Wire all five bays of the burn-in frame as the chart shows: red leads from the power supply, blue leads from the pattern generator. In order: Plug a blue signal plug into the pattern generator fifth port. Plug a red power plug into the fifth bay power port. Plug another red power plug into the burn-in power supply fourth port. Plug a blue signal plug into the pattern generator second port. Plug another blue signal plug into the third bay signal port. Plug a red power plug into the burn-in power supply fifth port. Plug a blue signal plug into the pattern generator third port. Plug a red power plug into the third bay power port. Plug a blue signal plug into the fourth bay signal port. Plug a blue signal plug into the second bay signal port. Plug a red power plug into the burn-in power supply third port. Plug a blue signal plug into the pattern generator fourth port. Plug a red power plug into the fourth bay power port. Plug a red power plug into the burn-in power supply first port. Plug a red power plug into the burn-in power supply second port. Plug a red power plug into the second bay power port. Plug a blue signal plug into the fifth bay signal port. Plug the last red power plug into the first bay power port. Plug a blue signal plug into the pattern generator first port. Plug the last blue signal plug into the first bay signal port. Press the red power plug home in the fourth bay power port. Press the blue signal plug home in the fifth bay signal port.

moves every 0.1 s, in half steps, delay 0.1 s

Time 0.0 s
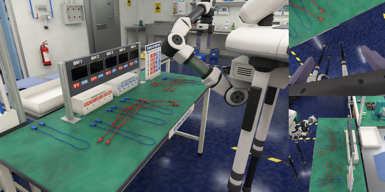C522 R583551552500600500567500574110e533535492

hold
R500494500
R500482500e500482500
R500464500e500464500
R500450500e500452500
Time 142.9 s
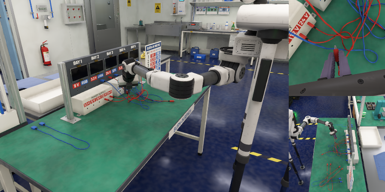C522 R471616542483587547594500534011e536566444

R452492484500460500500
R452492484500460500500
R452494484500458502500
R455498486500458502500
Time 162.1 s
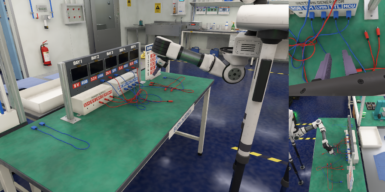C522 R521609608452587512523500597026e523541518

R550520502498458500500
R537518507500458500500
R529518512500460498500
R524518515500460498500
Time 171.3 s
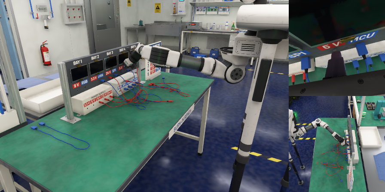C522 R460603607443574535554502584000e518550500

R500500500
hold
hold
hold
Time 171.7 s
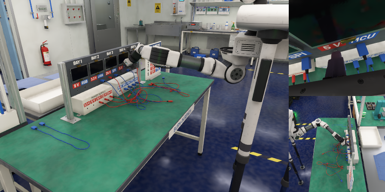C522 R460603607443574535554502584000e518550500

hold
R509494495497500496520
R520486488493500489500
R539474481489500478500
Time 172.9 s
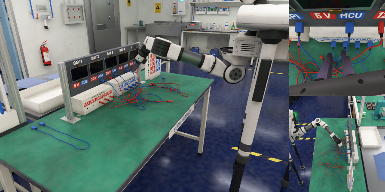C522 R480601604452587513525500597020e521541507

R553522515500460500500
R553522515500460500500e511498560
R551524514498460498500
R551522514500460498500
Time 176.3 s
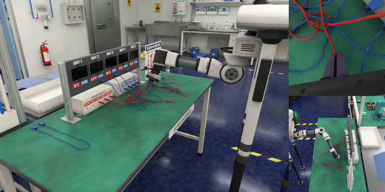C522 R503638606458587472445500583003e524560536

hold
R504486500500502500500
R508470501500504500500
R514446504500508500500e503462494
R520434504498510500500e505454495
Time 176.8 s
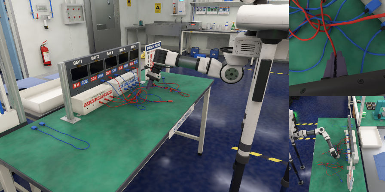C522 R504634607458587473446500584003e524557535

R524436505498516500500
R528450503500520500500
R526466503500528502500
R528474503500534500500
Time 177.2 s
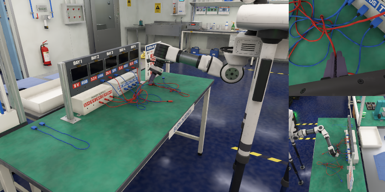C522 R508623607456587477455500589003e525551534

R528480503500538500500e499472478
R530482504500538500500
R530488504500538500500
R532492504500538500500
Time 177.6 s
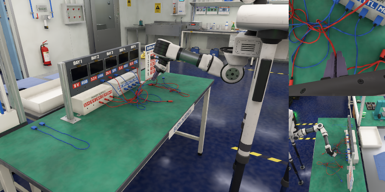C522 R514618608451586490481500598003e524545528

R534500502500536500500
R536506499500534500500
R543526493500528500500e496502487
R548544490500522500500e497508496
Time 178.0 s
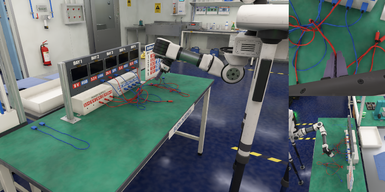C522 R520618608450587501503500600003e523544525

R550558486500518500500
R548560486500518500500
R546560486500518498500
R544558487500516498500e497524508
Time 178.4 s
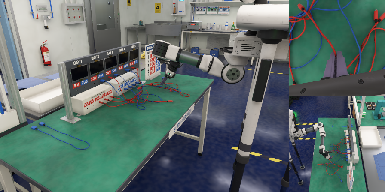C522 R531630606450586509519500598003e522549524

R538550487498512500500
R530538490500508500500
R523530491500504500500
R519524492
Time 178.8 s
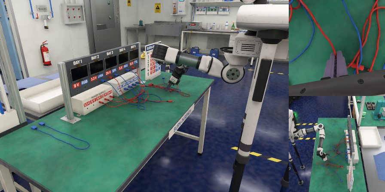C522 R538639603452587513526500597003e522553526

R513514496
hold
hold
hold
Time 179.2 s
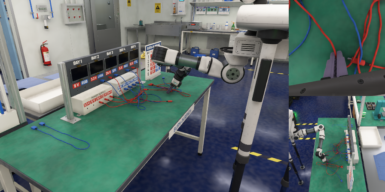C522 R540641603452587513526500596003e522554527

R500498500
R506486503
R513474506
R527472507e510482517
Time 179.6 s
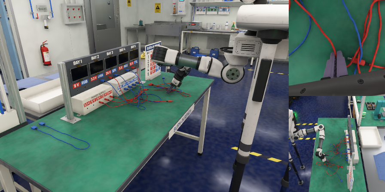C522 R541640603452587513526500596003e522553527

R539478509500496500500
R543488511
R539496511500496500500
R523500507
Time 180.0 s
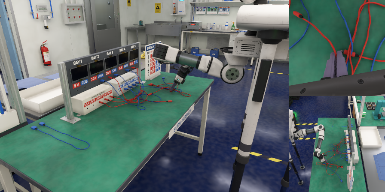C522 R548636605451587512525500597003e524552533

R510500501500498500500
hold
hold
hold
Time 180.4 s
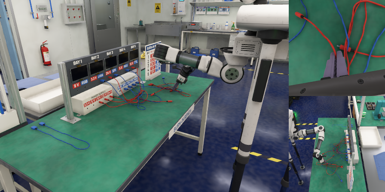C522 R550636605451587512523500597003e525553534

hold
hold
R500500500500500500524
hold
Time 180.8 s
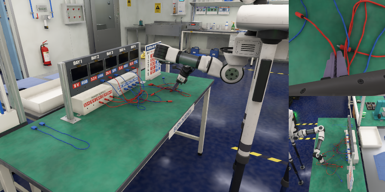C522 R550636605451587512523500597003e525553534

hold
hold
hold
hold
hold
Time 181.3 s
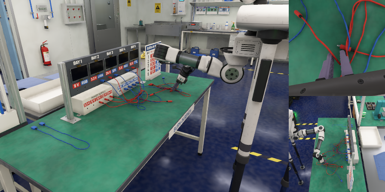C522 R550636605451587512523500597023e525553534

R500500500500500500497
R502500500500500500490
R502500500500500500490
R500500500500500500490
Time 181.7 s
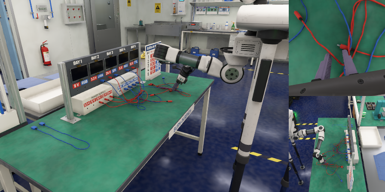C522 R550636605451587512523500597023e525553534

R500500500500500500503
hold
hold
hold
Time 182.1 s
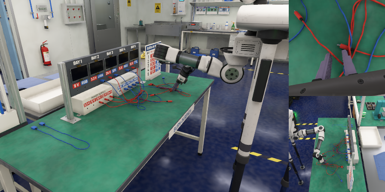C522 R550636605451587512523500597026e525553534

hold
hold
hold
R502484500
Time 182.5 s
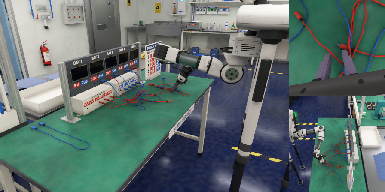C522 R550636605451587512523500597026e525553534

R502468500
R504444499e503462488
R499432494500498500500e504456482
R469434486500488500500e498460468
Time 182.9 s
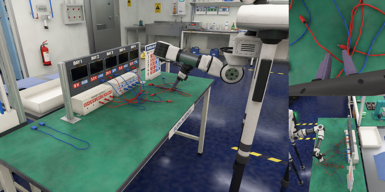C522 R551626605451586512523500597026e525547532

R437450476500476500500e492472455
R411462469500468500500e489480446
R404466466500466500500e489484444
R402472463500464500500e490488448
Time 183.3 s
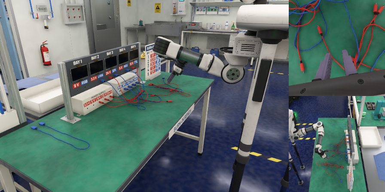C522 R538618600450587504507500600026e524543525

R405482466500464500500e493494461
R417512471500466500500e491510475
R431546475500472500500e489528489
R450574482500480500500e488542499
